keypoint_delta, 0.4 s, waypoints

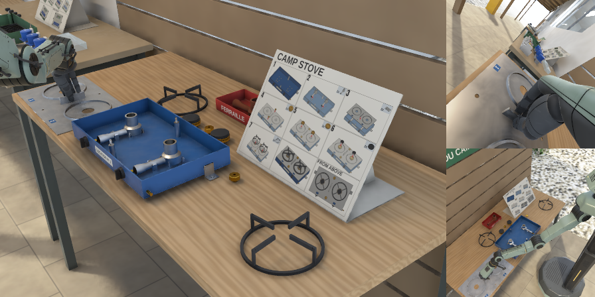R -581 714 1774, 12 98 16, -44 -10 89, 0, tips 19 46 147, 26 63 149, 4 67 150, -16 70 146. Base. Camera 1558, -3 47 88, 100 6 0

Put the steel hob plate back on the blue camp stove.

R505496498494501507489500503t506539479i500477489m502485492r501492497 B500500500
